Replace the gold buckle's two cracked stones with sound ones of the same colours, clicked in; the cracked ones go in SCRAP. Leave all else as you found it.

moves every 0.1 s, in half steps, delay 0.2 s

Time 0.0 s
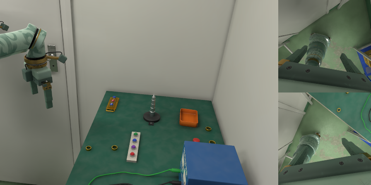C529 R422613439500600499566499425110e395547373 L351606497501600500566500425110e310567555

hold
B500498501
B501494505
B503488511
L502500498 B504482516
B506476521
R500500498 B507470526
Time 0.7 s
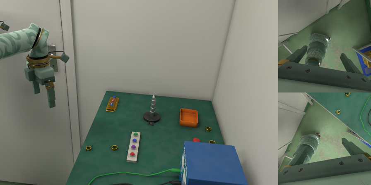C529 R425613439500600499568499426110e399547373 L353606496501600500568500426110e311567553

B508465530
B509460534
B511457538
B512453542
B513450544
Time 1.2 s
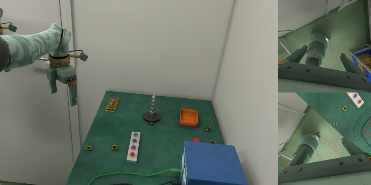C529 R442613444500600499575499434110e421547374 L364606493501600500575500434110e316568545

B513448545
B514446547
B514445548
B514444549
B514445549
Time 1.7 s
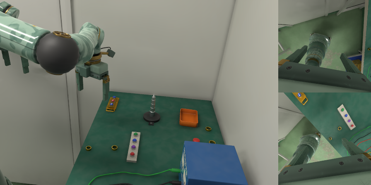C529 R467613454500600499585499448110e457547383 L382606490501600501585500448110e325568534

B514447547
B513448546
B512450543
B512453541
B511457537
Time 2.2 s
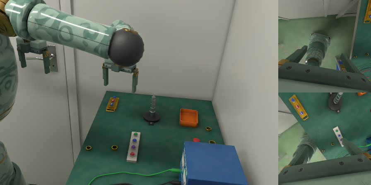C529 R490613470501600499593499464110e493547398 L401607490500600501593500464110e337568523

B509461534
B508466529
B507471525
B505477520
B504483515
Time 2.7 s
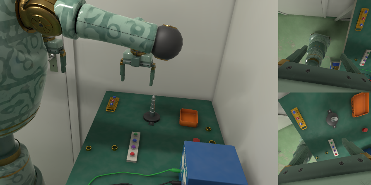C529 R506613484501600499597499476110e519547413 L415607492500600501597500476110e347567517

B502489510
B501494505
hold
R498498500
hold
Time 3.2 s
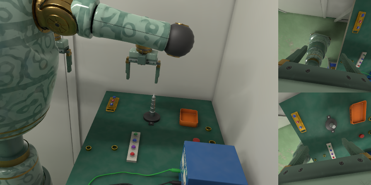C529 R510613489501600499598499480110e528547420 L419607493500600501598500480110e351567514

hold
hold
R485508516500502500460
R468520535500506500460
R453532553500508500460
R441544563502508500500
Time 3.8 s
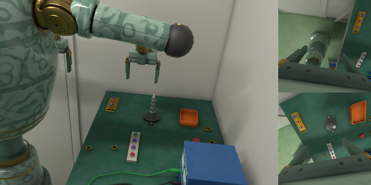C529 R510613489501600499598499479110e528549421 L419606493500600501598500480110e351567514

R436552566502510500500
R438556567502510500460
R441560563502510500466
R441564561502508500500
R443568560502508500500
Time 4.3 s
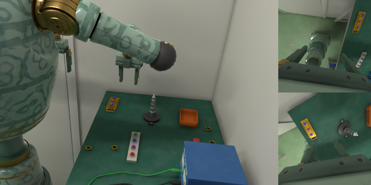C529 R494626506500600499596499471058e519567439 L419607493500600501598500480110e351567515

R446568554502508500500
R456558543502506500500
R470542532502504500500
R483526517502504500500
R492514509
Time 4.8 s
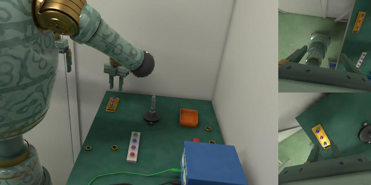C529 R480643521500600499594500465036e505580453 L419607493500600501598500480110e351567515

hold
R500500500500500500500
hold
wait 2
R501520492500500500488
R501542484
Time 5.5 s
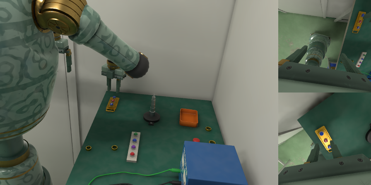C529 R478647524500600500593500464036e501582456 L419607493500600501598500480110e351567514

R500548486
R499542492
R498534498
R498526498
R500516500
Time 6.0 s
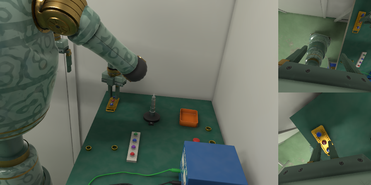C529 R478656522500600500593500464024e499585454 L419607493500600501598500480110e351568514

R500510500
R500506500
R498506500
R498506500
hold
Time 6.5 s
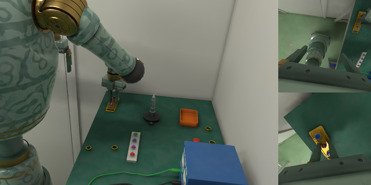C529 R478661521500600500593500464024e498587454 L419607493500600501598500480110e351567514

R500506500
R500506498500500500476
hold
R500506498
hold
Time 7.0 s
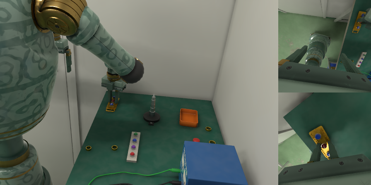C529 R478661522500600500593500464018e497587454 L419606493500600501598500480110e351568514

R500506498502500500500
R500506500509500497500
R500504500515500494500
R500506498519500495500
R500506498519500495500
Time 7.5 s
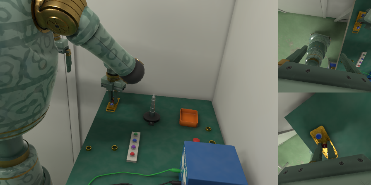C529 R478661522502600504593499464016e498587453 L419606493500600501598500480110e351568514

R500506498511502496500
hold
R500508498500500500500
hold
hold
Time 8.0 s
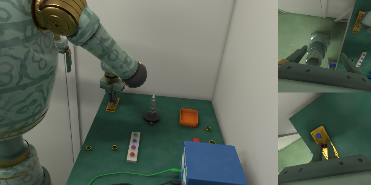C529 R478661522506599514593500463016e500588448 L419607493500600501598500480110e351568514

R500496498
R500482498498500502500
R500464498491500503500
R506452501487500506500
R535456512491502503500
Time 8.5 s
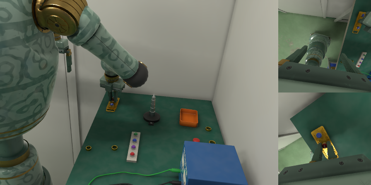C529 R478658522505599513593500464016e501587448 L419607493500600501598500480110e351568515

R567466523498504500500
R590470529502506498500
R601470527507508497500
R608472520507508495500
R609476514507508495500
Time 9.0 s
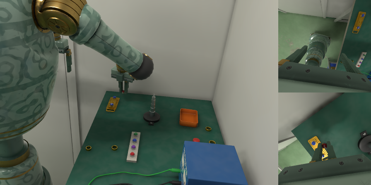C529 R493648526504599510592500460016e505581451 L419607493500600501598500480110e351567514

R612480507507508495500
R614486497507508495500
R612490484507510495500
R612496474507510495500
R607502465507508495500
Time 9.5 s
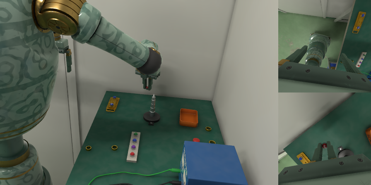C529 R523643528508599515588500453016e511575449 L419607493500600501598500480110e351567514

R602508458507508495500
R598514447507510495500
R593518440507508495500
R588524434507508495500
R583526431507508495500
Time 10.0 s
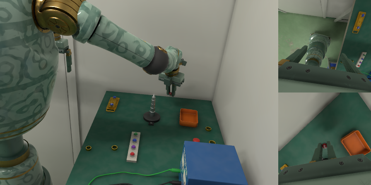C529 R550645517513597520584500446016e516571442 L419607493500600501598500480110e351568514

R565522440505506497500
R546518453502504498500
R527512470502504498500
R515506482
R508502491
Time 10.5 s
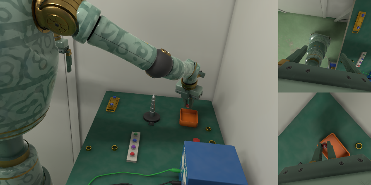C529 R568651502517596524581500442016e518571435 L419607493500600501598500480110e351568514

hold
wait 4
R498498500
hold
R498498500
hold
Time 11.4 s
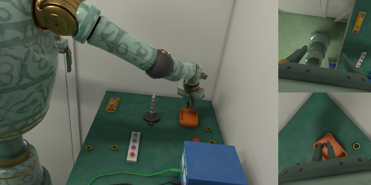C529 R570651500517595524581500441016e518571434 L419607493500600501598500480110e351567514

hold
R502514490
R503528482
R500532486
R499528492
R498526498
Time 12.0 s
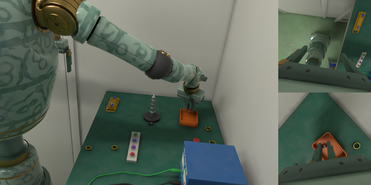C529 R570654499517595524581500441016e518572434 L419607493500600501598500480110e351567514

R498524500
R500516500
R500508500
R500504498
hold
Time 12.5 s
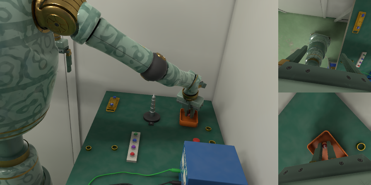C529 R570661498517595524581500441016e515576438 L419607493500600501598500480110e351567514

hold
R500500500500500500500
hold
hold
hold
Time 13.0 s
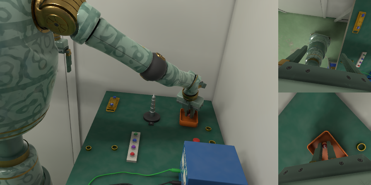C529 R570661498518595525581500441016e515576438 L419607493500600501598500480110e351568514

R500500500500500500514
hold
hold
hold
hold
R498486498498500500500
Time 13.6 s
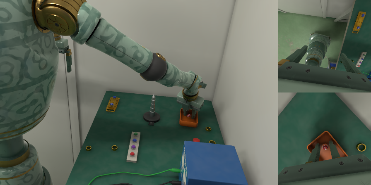C529 R570661498517595525581500441030e514576439 L419607493500600501598500480110e351567514

R498472498
R500456498
R498446498
R481456481498498502500
R457476456495496503500
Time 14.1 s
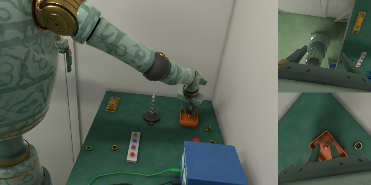C529 R570657498518595524581500441030e517573434 L419607493500600501598500480110e351567514

R438488435493492505500
R427492425493492505500
R423494424493492507500
R421494424491490507500
R422496422491490507500
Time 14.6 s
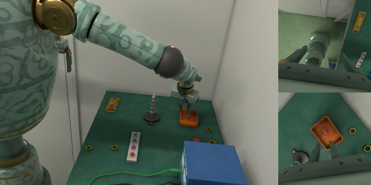C529 R558649486515597520583499444030e524561417 L419607493500600501598500480110e351568514

R422500420491490507500
R424502420490492509500
R424502420491492507500
R426502421491492507500
R424504418491492507500
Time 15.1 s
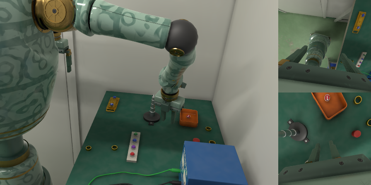C529 R538649465509599513587499451030e528540410 L419607493500600501598500480110e351568514

R426506419491492507500
R428508419491490507500
R428510421491492507500
R430510421491492505500
R440508433493494503500
